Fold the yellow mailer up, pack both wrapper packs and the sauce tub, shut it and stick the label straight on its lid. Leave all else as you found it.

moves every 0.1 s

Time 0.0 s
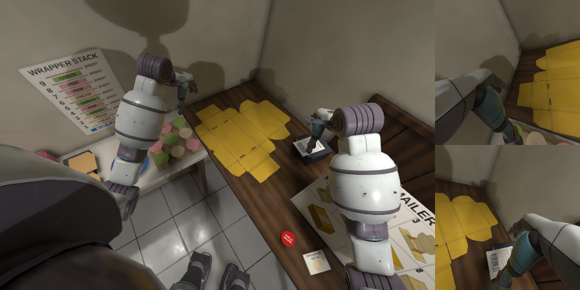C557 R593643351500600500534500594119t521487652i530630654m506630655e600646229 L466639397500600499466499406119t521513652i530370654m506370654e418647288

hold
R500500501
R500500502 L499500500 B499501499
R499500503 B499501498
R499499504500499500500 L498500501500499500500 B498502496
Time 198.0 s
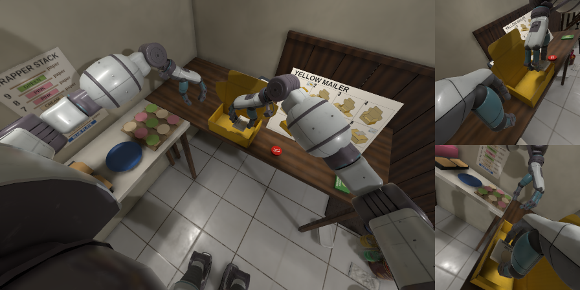C557 R524653380499600500415499553053t521519653i530592655m506592655e607619274 L474645403508598484412499453038t522471653i530413654m506413654e374600316

R466522537
R480530527
R494535515
R503537506
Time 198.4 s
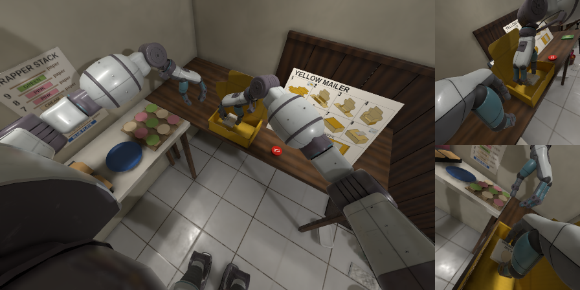C557 R515664391499600500415499553053t521519653i530592655m506592655e595620282 L474645403508598484412500453038t522471653i530413654m506413654e374600316

R503534502
R502527501e497506496
R501519500e499503497
R500510500
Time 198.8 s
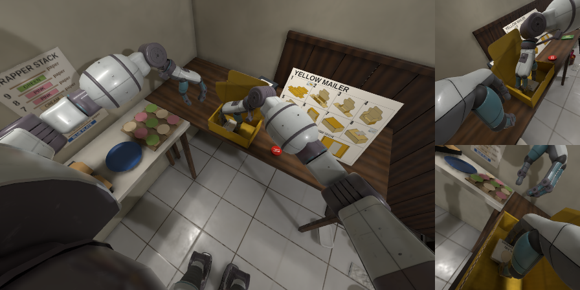C557 R515675392499600501415499553053t521519653i530592655m506592655e592622281 L474645403508598484412500453038t522471653i530413654m506413654e374600316

R500504500
hold
hold
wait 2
Rt500510499i499494499m500496499
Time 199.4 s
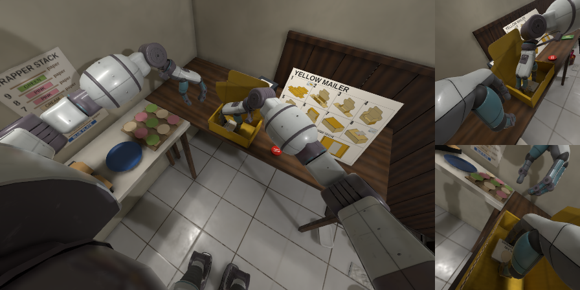C557 R515676392499600501415499553054t521518654i530593655m506593655e592623281 L474645404508598484412500453038t522471653i530413654m506413654e374600316

Rt500503500i500498500m500499500
Rt500499500i500501500m500501500
hold
Rt500499500i500501500m500501500
Rt500499500i500501500m500501500
Rt500497500i500503500m500503500
Rt500496500i500504500m500503500
Rt500495500i500502500
hold
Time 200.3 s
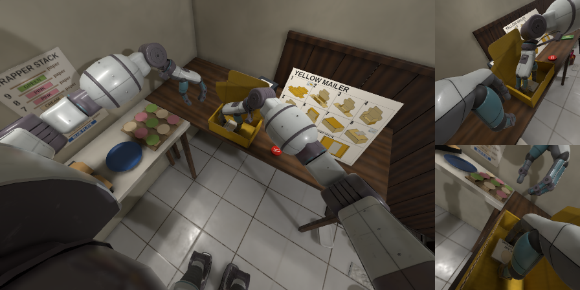C557 R515676392499600501415499553062t521514653i530597655m506597655e592623281 L474645404508598484412500453038t522471653i530413654m506413654e374600316

hold
hold
R500498500
R500486500
R500471500t500502500i500501500m500502500
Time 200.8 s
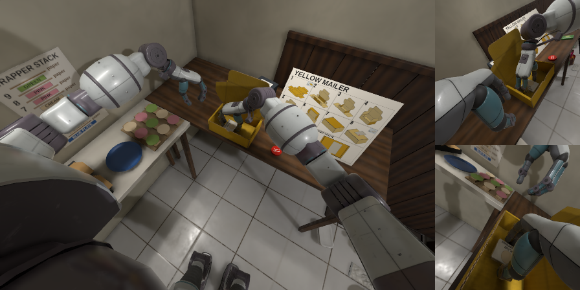C557 R515675392499600501415499553064t521512653i530597655m506597655e592622281 L474645403508598484412500453038t522471653i530413654m506413654e374600316

R500455498t500504500
R502449493t500505500
R511455480
R522469465
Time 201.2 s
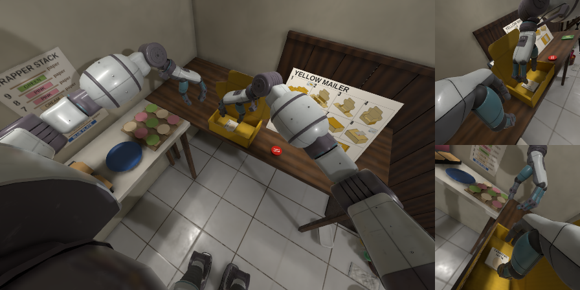C557 R517656389499600502415498553061t521516653i530598655m506599655e599618281 L474645404508598484412500453038t522471653i530413654m506413654e374600316

R534484456
R541491456
R547496461499503500500
R550500465499507500500
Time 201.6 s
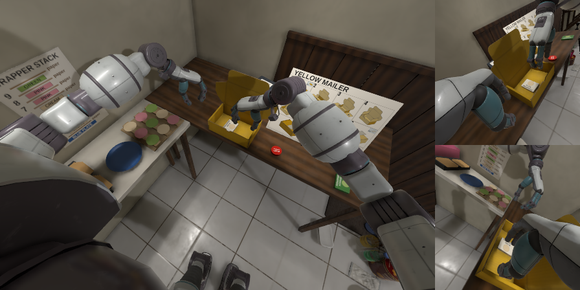C557 R532651372499600502416498554061t521517653i530598655m506599655e614619266 L474645404508598484412500453038t522471653i530413654m506413654e374600316

R552501469499512500500
R551502470499516500500
R547501473499520500500
R542500476499521500500
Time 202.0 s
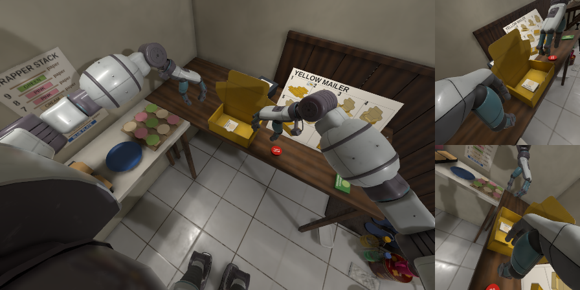C557 R552652360499600502429498571061t521517653i530598655m506599655e628619246 L474645404508598484412500453038t522471653i530413654m506413654e374600316

R539501478499521500500
R538501479500521500500
R538501479500521500500
R539500479500521499500
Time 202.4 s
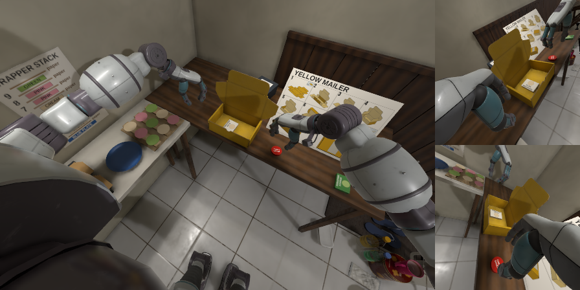C557 R567652351499600502453498588061t521517653i530598655m506599655e635619230 L474645403508598484412500453038t522471653i530413654m506413654e374600316

R542500477500521499500
R545501475500520499500e517488458
R548501473500520499500
R550500472500521499500
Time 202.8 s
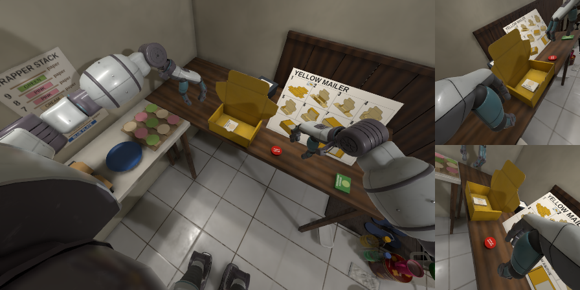C557 R585652342500600502480498598061t521517653i530598655m506599655e641615213 L474645404508598484412500453038t522471653i530413654m506413654e374600316

R550501471500521500500
R550500471500521500500
R550500472500521499500
R549500472500521499500
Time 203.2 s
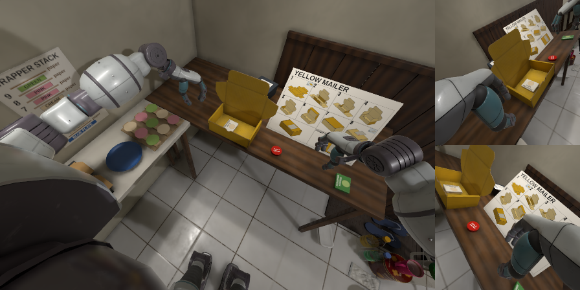C557 R605652330500600502510498599061t521517653i530598655m506599655e646608196 L474645404508598484412500453038t522471653i530413654m506413654e374600316

R548501473499521499500
R548501473499521499500
R548500473499521499500
R545500474500520499500
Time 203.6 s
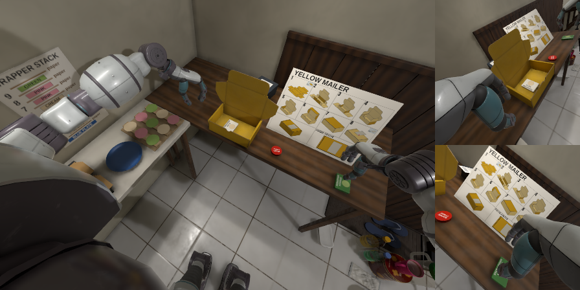C557 R625652319500600502538498592061t521517653i530598655m506599655e649600182 L474645404508598484412500453038t522471653i530413654m506413654e374600316

R529500484500513499500
R511501494
hold
hold
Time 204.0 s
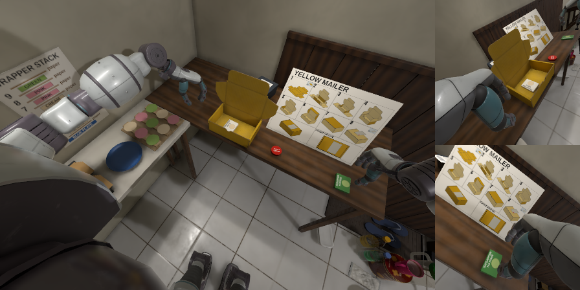C557 R632652315501600502549498587061t521517653i530598655m506599655e649597178 L474645404508598484412500453038t522471653i530413654m506413654e374600316

R500500500
R500504499t500499500i500502500m500502500
R499524500500498500500t500495500i500506500m500505500
R498546501500497500500t500492500i500509500m500508500e490517499
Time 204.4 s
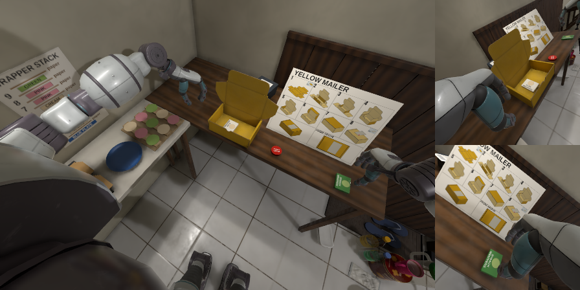C557 R632655315501600502548498588064t521516653i530600655m506601655e649598178 L474645404508598484412500453038t522471653i530413654m506413654e374600316

R498554501500497500500t500489500i500510500m500510500
R500547501t500489500i500510500m500511500
R500535500t500490500i500510500m500510500
R500524499
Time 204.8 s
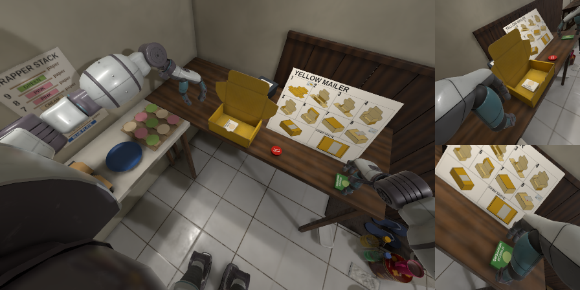C557 R632674315501600501545498589090t521503654i530614655m505614655e643606178 L474645403508598484412500453038t522471653i530413654m506413654e374600316

R499511499
R500504500500500500500
hold
hold
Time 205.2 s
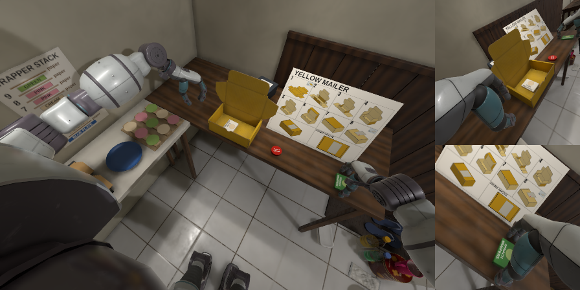C557 R632677315501600501545498589097t521499654i530617655m505616655e643607178 L474645404508598484412500453038t522471653i530413654m506413654e374600316

hold
R500501500t500502500i499498500m500497500
R500503500t500506500i499494500m500494500
Rt500509500i500491500m500491500
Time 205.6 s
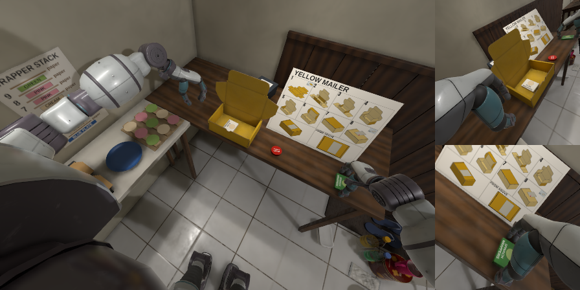C557 R632677315501600501545498589089t521503654i530613655m506612655e642608178 L474645404508598484412500453038t522471653i530413654m506413654e374600316

Rt500510500i500490500m500489500
Rt500510500i500490500m500489500
R500498500t500510500i500489500m500489500
R500492500t500497500i500489500m500500499
